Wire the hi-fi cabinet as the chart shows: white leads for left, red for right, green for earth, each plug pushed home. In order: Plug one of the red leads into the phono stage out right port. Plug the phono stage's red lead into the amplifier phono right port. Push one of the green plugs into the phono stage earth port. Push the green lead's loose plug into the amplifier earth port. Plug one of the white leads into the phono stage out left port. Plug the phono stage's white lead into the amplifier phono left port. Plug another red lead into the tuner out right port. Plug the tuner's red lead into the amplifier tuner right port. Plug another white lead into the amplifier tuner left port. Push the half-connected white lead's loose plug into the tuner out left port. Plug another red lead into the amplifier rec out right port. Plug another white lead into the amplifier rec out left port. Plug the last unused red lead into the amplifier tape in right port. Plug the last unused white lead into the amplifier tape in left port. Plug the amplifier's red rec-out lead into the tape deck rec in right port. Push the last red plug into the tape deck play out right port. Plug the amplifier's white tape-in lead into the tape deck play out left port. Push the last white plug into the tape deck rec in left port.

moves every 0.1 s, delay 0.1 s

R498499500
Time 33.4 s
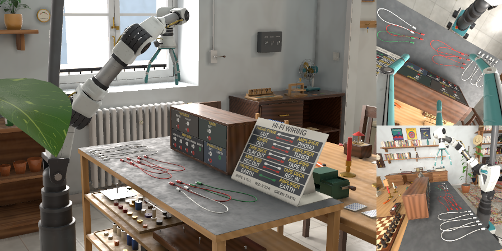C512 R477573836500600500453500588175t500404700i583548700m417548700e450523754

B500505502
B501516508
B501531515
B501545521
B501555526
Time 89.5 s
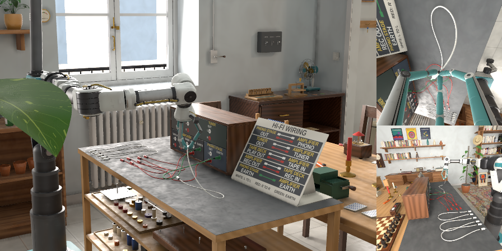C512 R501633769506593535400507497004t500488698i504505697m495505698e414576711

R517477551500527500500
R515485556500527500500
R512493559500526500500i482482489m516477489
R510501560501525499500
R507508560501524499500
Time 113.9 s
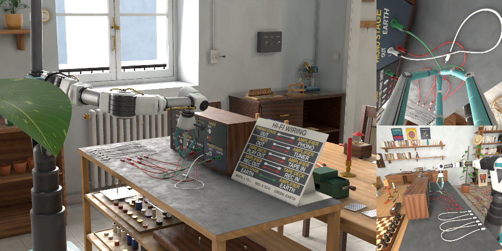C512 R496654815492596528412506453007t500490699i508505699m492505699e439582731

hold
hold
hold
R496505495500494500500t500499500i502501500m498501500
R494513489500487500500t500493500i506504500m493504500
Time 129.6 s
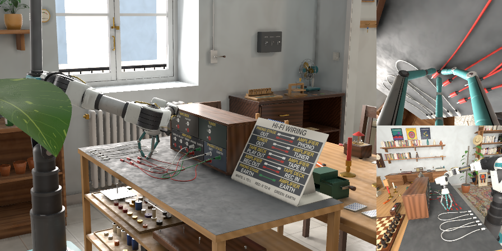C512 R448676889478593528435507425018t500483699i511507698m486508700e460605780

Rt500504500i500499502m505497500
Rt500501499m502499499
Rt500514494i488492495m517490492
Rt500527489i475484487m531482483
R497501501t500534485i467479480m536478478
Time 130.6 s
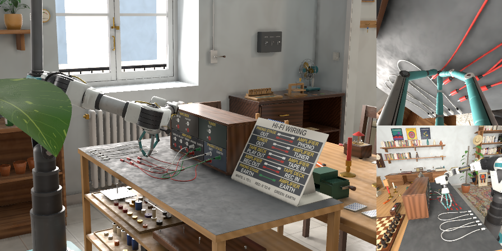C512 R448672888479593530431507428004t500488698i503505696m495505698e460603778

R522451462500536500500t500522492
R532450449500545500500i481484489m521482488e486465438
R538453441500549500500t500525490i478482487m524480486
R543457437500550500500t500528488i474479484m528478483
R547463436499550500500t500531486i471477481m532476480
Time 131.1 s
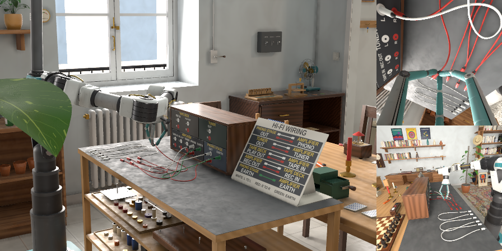C512 R462654870499593537403508477004t500487698i503504696m495505698e455590755

R551467436499550500500t500532486i471477480m532476479
R554471438499550500500
R559474441500549500500m532475479
R562478445500549500500
R566482453500547500500t500530487i473477482m531475480
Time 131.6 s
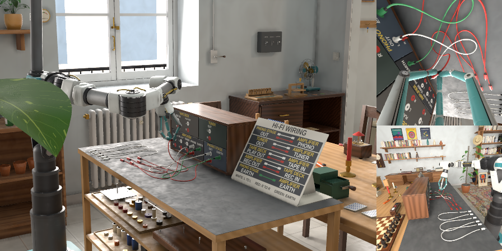C512 R483644847519593531407507537004t500487698i502504696m494504698e447584741

R566487463499542500500t500523491i482482488m522480487
R560492478499531500500t500522492i484482489m521481488
R549497490499519499500t500523491i482482488e511501516
R535499499t500526490i480480487m524479486e509501513
R523500503t500523491i483482489m520481488e507499510
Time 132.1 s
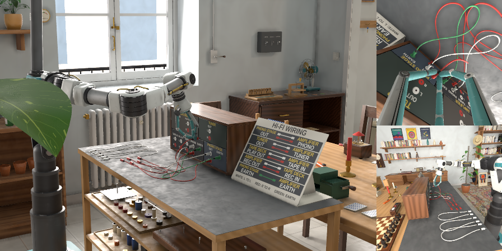C512 R508640835530594519433507574004t500487698i503504696m494504698e448583742

R514500504
R508499504500501499500i484482489
R504499503
hold
hold
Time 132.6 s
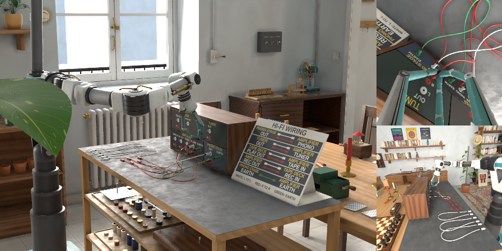C512 R514641836531593518435507576004t500487698i503504696m494504698e450582745

hold
R503498503498499501500
R508498507497497502500t500524491m519481489
R511499509
R512499509
R511498508
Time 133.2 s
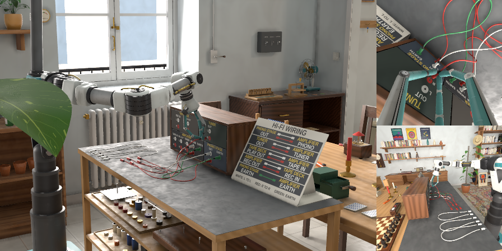C512 R516641838529594516433508574004t500487698i503504696m494504698e452583749

R510498507500500500500t500525490i485481489
R511498507
R512498508t500528488i480479486m522478486
R510498507t500531486i476477483m525476483
Rt500534484i471474480m527474481
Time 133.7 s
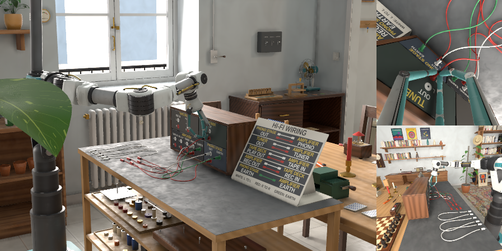C512 R520641840528595516433508574004t500488698i505504696m496505698e455583753

Rt500532485i470474479m526473481
Rt500530487i466479480m533477478
hold
hold
R501498501t500522491i474483486m525482484
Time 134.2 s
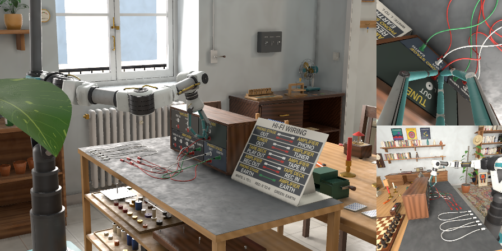C512 R520641840528595515433508574004t500490696i506506696m498506698e455583754

R496498498t500507498i491494497m509493496
R492497496t500499500i501500500m499500500
R490495495t500499500m499501500
R489489493502500496500t500499500i502500500
R489484492504501493500t500499500
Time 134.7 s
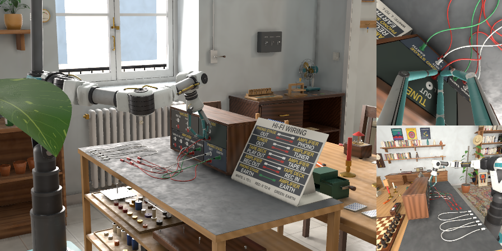C512 R520640840529594516433508574007t500488697i506507697m495507698e454583752

R493483494505501493500t500497501i504501501m494502500
R497486497t500497502i506502502m491502501
R501492501t500497502m492501501
R502497503t500498501i504501501m495500501
R501499503i502500501
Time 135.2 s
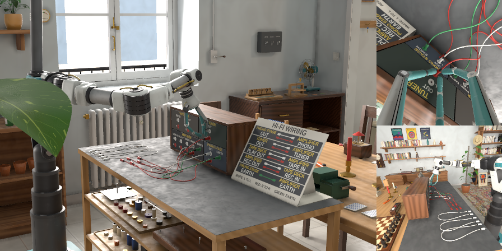C512 R519635838535591520434509575018t500484699i512508699m488509699e451582746

Rt500499501
hold
hold
hold
R492492504500492500500
R483487508499483500500
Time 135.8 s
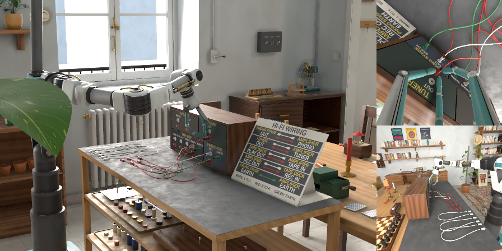C512 R519636839535591520434509575021t500483700i514509700m486508699e451582747

R466486517499470500500
R450489526499460501500
R435496534499453501500
R427502540499450501500
R422508543499450501500
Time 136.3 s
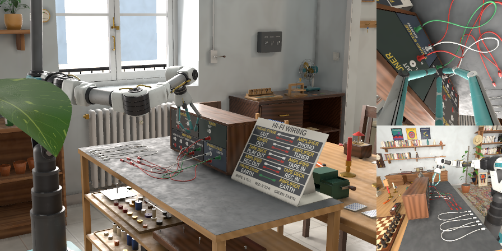C512 R502632848523592532408509538021t500483700i514508700m485508699e450582745

R421513544499452501500e508509515
R421519545499453502500e511510520
R422523545499454502500
R423528545499455501500
R425532544499456501500
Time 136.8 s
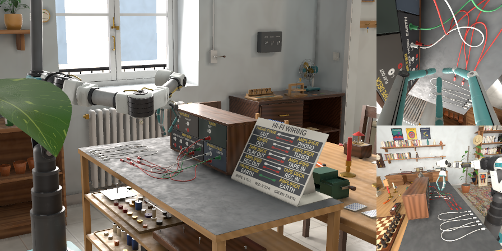C512 R468640867496593537405508469021t500483700i514508700m485508699e455587755

R428539542499457501500
R434544539499461500500
R447546531499470500500
R461544523500481500500
R476535514500490500500
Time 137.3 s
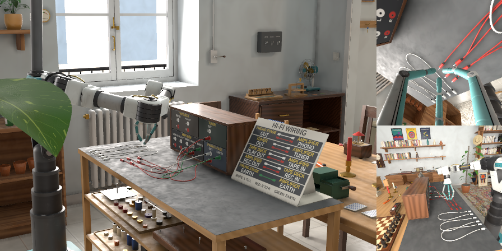C512 R444655880480593529429507430021t500483700i514508700m485508699e460595769

R486526508
R492517504
R495510503
R496505501
hold
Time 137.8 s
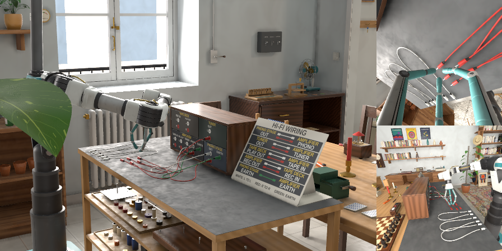C512 R439665883478593528434507426021t500483700i514508700m485508699e460601774

hold
hold
R500515499500499500500
R501530498e497508496
R501537498500498500500
R501533499
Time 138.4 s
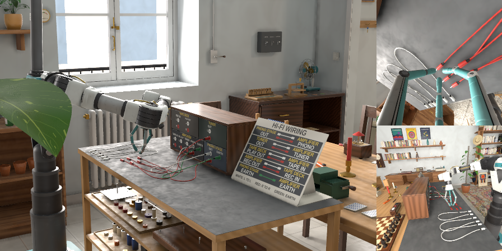C512 R440670883477593528434507425021t500483700i514508700m485508699e459603774

R500521500
hold
R498505500
Ri505501502
Ri506502503
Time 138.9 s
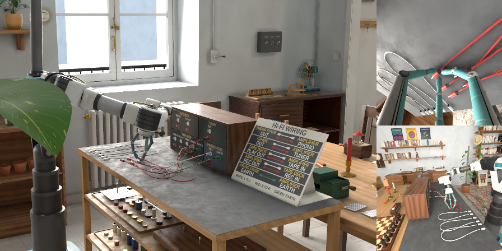C512 R440677882477593528435507424018t500483700i510507697m485508699e459604774

Ri508502504
Ri509503504
Ri510503505
R497504502i511504505
Ri513504506
Ri513504506
Ri514505506
Ri515505506
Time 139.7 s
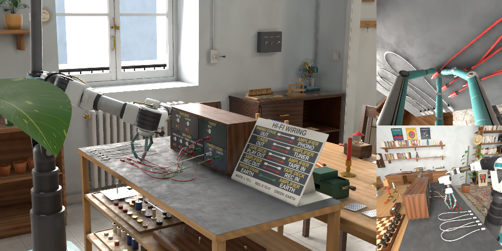C512 R440676882478593528435507424018t500483700i510507698m485508699e459604774

Ri516505506
hold
Ri517506506
Rt500505500i505501504m503498500
Rt500506499i500499502m504498500
Rt500506500i499499502m504498500
Rt500503499i502500501
Rt500515494i488491495m517490493
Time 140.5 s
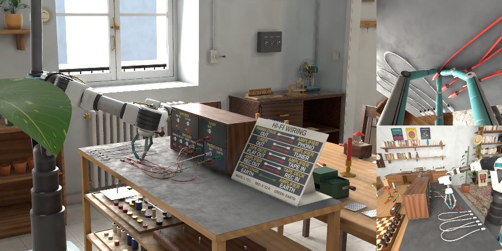C512 R440677882478593528435507424011t500487700i507506697m489507699e459604774

Rt500527487i474482486m531481483
R497501501t500534484i466477480m537476477
R497496501m530476480
R497489501500502500500i468476480m528475481
R499480500500507500500t500531486i470477481m527475482
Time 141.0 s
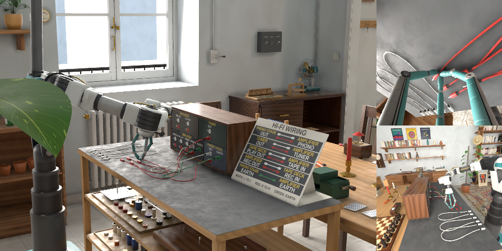C512 R440677883477593528435507424005t500489698i504506696m496507697e459605774

R504473499500515500500t500523491i480481489m518479489
R513469498500528500500t500522491i482482489m517480489
R522470497500540500500t500523491
R530473497500549500500i482482489m517480489
R536478497500554500500t500527489i479480487m519478487
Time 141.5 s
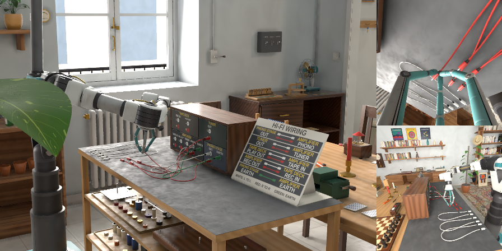C512 R445667882487593533415507448005t500488698i504505696m495506697e459601770

R541484498500557500500t500530487i475477485m523476485
R545489499500558499500t500534484i472475481m527473481
R548494501500559499500e504495511
R550498503500558499500t500533485i473475482e506497519
R551503505500557499500e507500526
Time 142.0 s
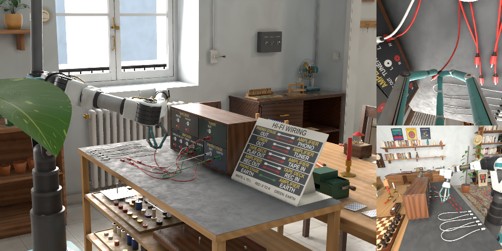C512 R464662882514593533403507522004t500489698i503505696m495506697e459597769

R548507506500552499500t500530487i478477485m523475484
R541509506500541499500t500525490i484480489m517478488
R532509506500529499500t500524490i485481490m516479489
R523508505500517499500t500525490i486481491m514479490
R515507505t500528488
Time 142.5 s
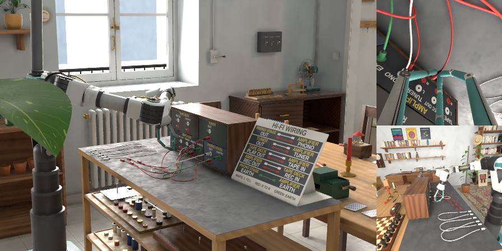C512 R482666883530593519431507572004t500487698i503504696m494505697e461598780

R510505504
R506502504
hold
Ri487480491m513479491
hold
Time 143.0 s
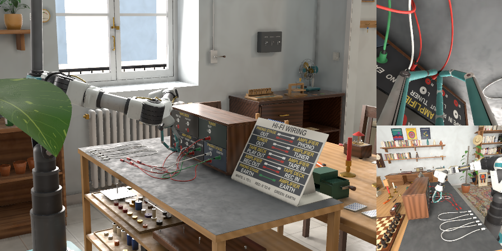C512 R486667885531593517435508576004t500488698i503504696m494505697e462599783

hold
hold
hold
R503498502498502505500
R506498504496503510500i489480491m512479491
R508498506496503510500
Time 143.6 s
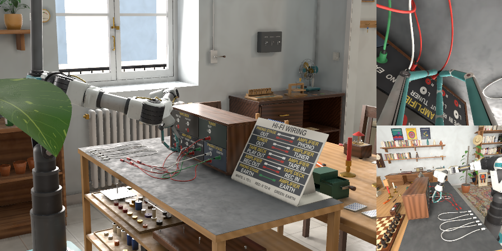C512 R487667885530594516435507576004t500488698i503504696m494505698e462599783

R507498506
R507498506
R508498506500500500500i489479491m511478491
R509498507502500496500
R509499506504500493500
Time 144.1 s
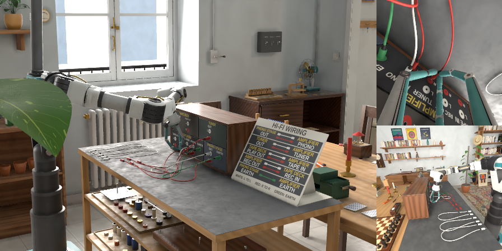C512 R490667887523596513437505577004t500487698i503504696m494504698e462599789

R510499506504500492500
R513499506504500493500i488478490m512478490
R511499506t500532486i484476487m516475487
Rt500533485i479473484m518473485
Rt500534485i476472483m519472485
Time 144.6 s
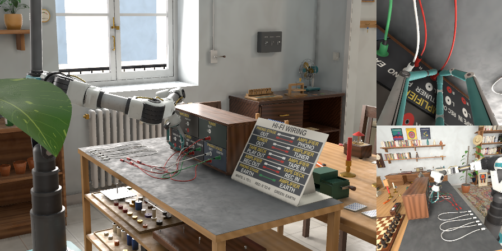C512 R493668888530594517437506577004t500487698i505504696m495505697e462600788

Ri477473483
R505497503m518471485
hold
R504497503t500526489i482479488m517484489
R501498501t500509497i494493497m505492497
R497498499t500499500i501500500m499500500
R494494498t500498500i501500500m498500500
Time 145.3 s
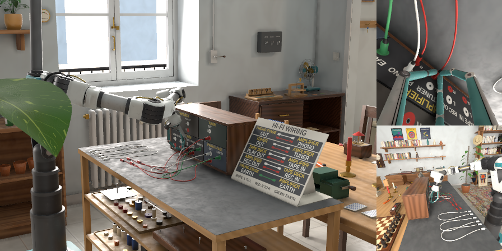C512 R494668889530594517437506577005t500487698i506505697m496505698e462600788

R491489496500499499500t500498500i501500500m498501500
R487483495500494500500m498501500
R483479495500486500500i502501500m497501500
R475477495500473500500t500500501i505502502m494502501e499489477
R465476495500459500500t500499501i506502502m494502501e497489471
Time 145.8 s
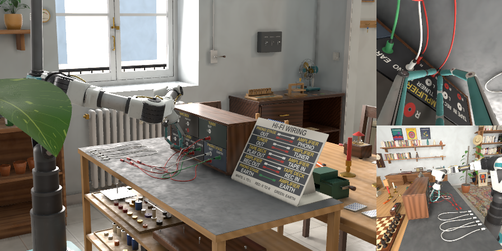C512 R490663888529594520431506572011t500485698i508506697m492507698e462598785

R454477496500449500500i505502502e496490469
R447479497500443500500m497501501
R442482499500441500500
R440484501500439500500
R438487502500439500500i501500500
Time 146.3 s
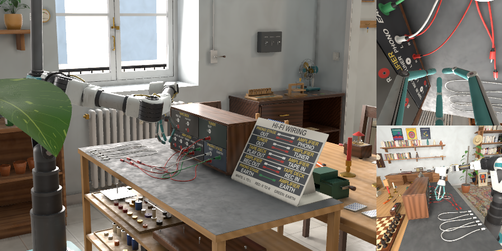C512 R471655887510594534401507511020t500484699i514508699m486509699e461595775

R436489503501439500500
R434492504501439501500
R433494505501439501500
R432496506500438501500
R432498506500438500500
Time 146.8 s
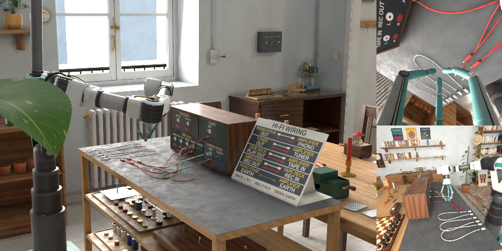C512 R444652888482593530425507434020t500484699i514508699m486509699e461596777

R431500507500438500500e504507547
R431503507500439500500e502507554
R431506508500439501500e500508560
R431510508500440501500
R436513507500443501500
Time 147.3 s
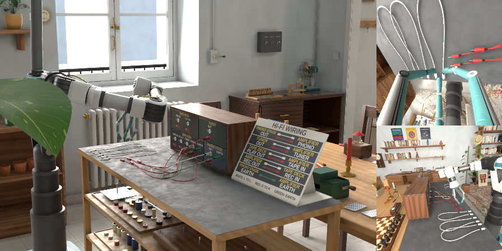C512 R416653889465593507498507400020t500484699i514508699m486509699e463600797

R442516506500448500500
R453520504500461500500
R463522502500474500500
R476521500
R485517499
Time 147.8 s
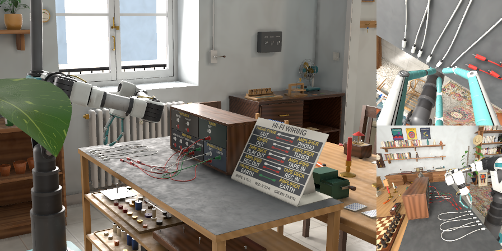C512 R396661889467593486554506416020t500484699i514508699m486509699e458605821

R491512499
R494508498500499500500
hold
hold
hold
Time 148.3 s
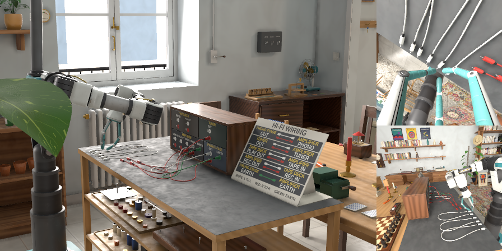C512 R394665889467593485556506417020t500484699i514508699m486509699e457607821

hold
R500516502500498500500
R501531504500496500500
R501538504500496500500
R501534503
R500522501
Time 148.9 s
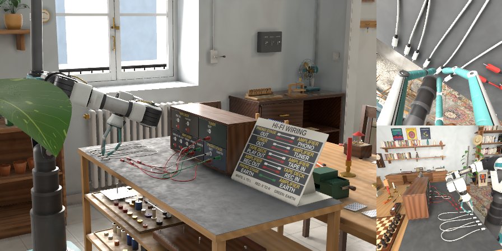C512 R395675890467593484559507420020t500484699i514508699m486509699e456611821

hold
Ri503502502
Ri505502503
Ri507503504
Ri508503505
Rt500502500i506502504m502498500
Rt500504500i502500503m504497500
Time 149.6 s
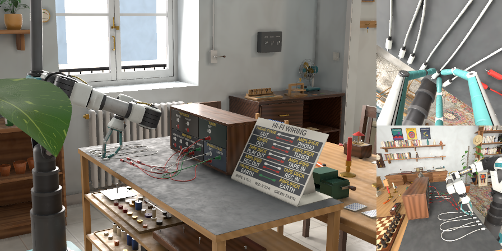C512 R395677890468593484559507420017t500484699i509506697m486509699e456612821

Rt500505500i501499503
Rt500499500m504498500
Rt500506498i499498500m507496498
Rt500519493i485489493m521488490
Rt500531486i472482484m534480481
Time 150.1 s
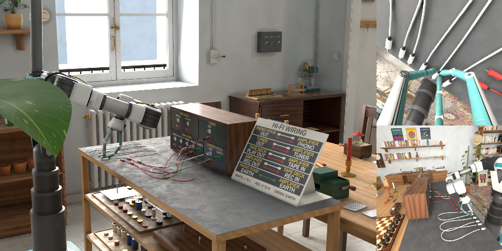C512 R395677890468593484559507420010t500485700i506505697m490506699e456612821

Rt500534484i467478480m535477478
R498500499m532476480
R498495499i469477480m531475480
R498489499t500531486
R500481499500505500500
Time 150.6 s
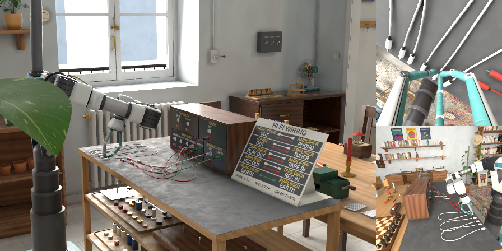C512 R395677890468593484559507420004t500489698i503505696m495506698e456612821

R504474498500513500500t500524490i479481487m524479485
R513470495500527500500t500522492i482483489m520481488
R522468491500541500500m520480488
R531469488500552500500
R538472486500558500500
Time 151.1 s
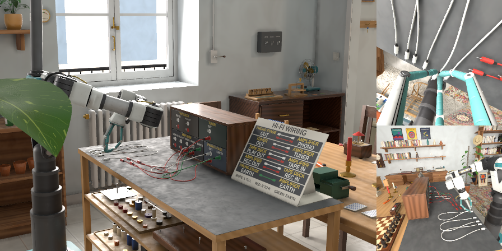C512 R398668889465593492539507408004t500488698i503505696m494505698e458609814

R543477485500561500500i482483489m519480488
R546481485500562500500
R548484485500562500500t500525490i481481488m521479487
R550487486500562500500t500529487i477479485m525477484
R552489487500562500500t500532485i474477482m528475481e494482445
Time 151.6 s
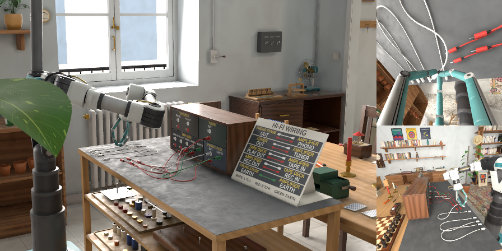C512 R417659885472593523453507412004t500487698i503504696m494505698e461603782

R553491488500562500500t500534485i472476481m530474480
R555492489500562500500t500532486i473476481
R556494490500563500500m530473480
R559497492500563499500
R561498495500563499500
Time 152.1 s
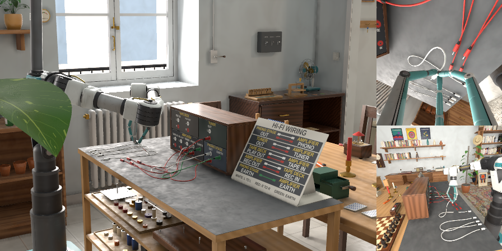C512 R441656881498593536403507477003t500488698i502504695m494505698e459597769

R564499498500563499500
R566500500500562499500t500529487i478478485m525475483e505499517
R564502504500558499500t500523491i486482490m517479489e507499524
R560503506500551499500t500526489i482480488m521477486
R553504509500537499500t500533485i479478485m525476483
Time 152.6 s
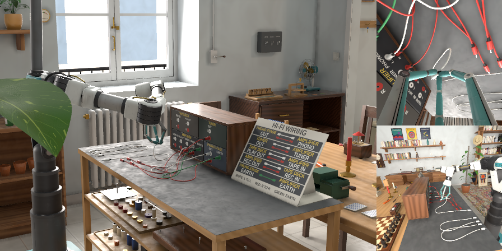C512 R468657880525594525417507556004t500487698i502503695m493504698e461597776

R546504510500523499500t500532486i481479487m523477485
R535503510t500524491i487482491m517480489
R525502509
R515501507t500527489
R509500505t500528489i488482491m516480490
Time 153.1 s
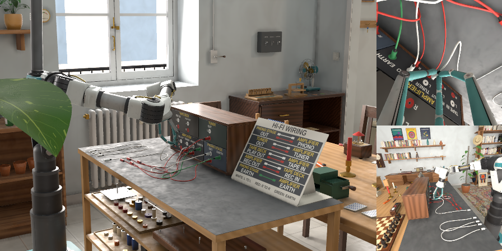C512 R484659883531594517435508575004t500486698i502503695m493503698e462598782

R504499503
hold
hold
hold
R504499504499500502500
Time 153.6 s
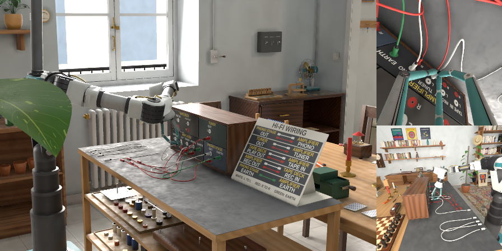C512 R487659885531593517435508575004t500487698i502503695m493504698e462598783

R509499507499501504500
R512498509i489481491m515479489
R512498509499501502500
R511498508
R511498507
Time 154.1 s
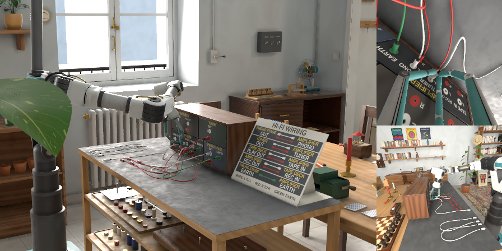C512 R490659887528595516435506576004t500487698i502503695m493504698e462598787

R513498508
R515498509t500530487i485478489m518477487
Rt500533485i481476486m521475485
Rt500534485i476474483m524473483
R509497506i468480481m534479478
